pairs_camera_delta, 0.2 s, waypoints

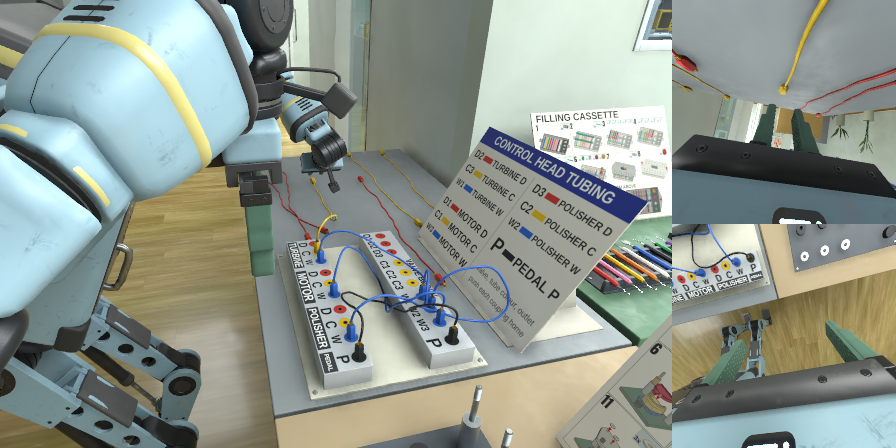R -80 7 441, -1 88 47, 23 46 -86, 110. L -61 -159 1290, -21 14 97, -97 10 -22, 23. Base. Camera 525, 1 -88 -47

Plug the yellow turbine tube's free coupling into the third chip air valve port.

R: position x=+0 y=+0 z=+0 | L: position x=+1 y=+2 z=+3 rotation rx=+0.5 ry=+0.4 rz=+0.2
